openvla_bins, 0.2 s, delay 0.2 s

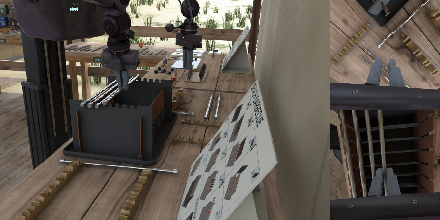R -135 -78 1037, 3 83 55, 98 9 -19, 7. L 86 -169 1211, -2 94 34, -48 -31 82, 14. Base. Camera 457, 2 -94 -34

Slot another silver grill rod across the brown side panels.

128 130 129 128 128 128 0 128 128 128 128 128 128 33 128 128 128
